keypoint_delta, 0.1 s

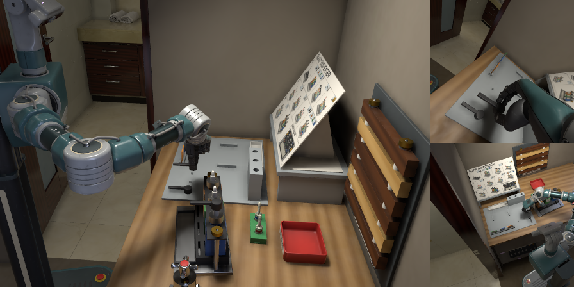R -55 637 1055, 1 100 0, 5 0 100, 18, tips 15 30 124, 24 62 125, 7 63 125, -10 43 56, -22 42 51. Base. Camera 750, 1 47 88, 100 -2 0

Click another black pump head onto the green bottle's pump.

R512456464500500513498500482t501516495i499494498m499491496r500500500l500500500 B500500500
